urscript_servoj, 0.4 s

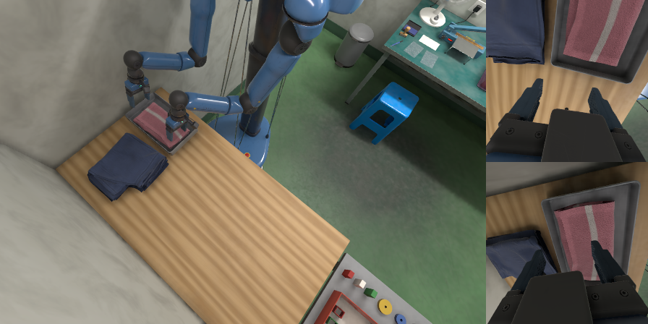R joints 14 5 116 5 -106 76, 485 -301 168, 27 2 -96, -96 -2 -27, 78. L joints -34 15 102 -6 -104 -57, 488 -39 165, 24 -5 -97, -97 -2 -24, 77. Torso joints 746. Base. Camera 741 486 1178, -32 -18 -93, -65 76 8
servoj([0.2530, 0.0789, 2.0315, 0.0896, -1.8518, 1.3350]) # right
rq_move(44) # right
servoj([-0.6017, 0.2681, 1.7755, -0.0987, -1.8183, -0.9904]) # left
rq_move(45) # left
set_torso([0.746])
set_base([0.000, 0.000, 0.0000])

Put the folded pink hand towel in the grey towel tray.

servoj([0.2905, -0.0190, 2.2163, 0.1240, -1.8614, 1.3164]) # right
rq_move(28) # right
servoj([-0.5381, 0.1287, 2.0316, -0.1460, -1.8759, -1.0790]) # left
rq_move(29) # left
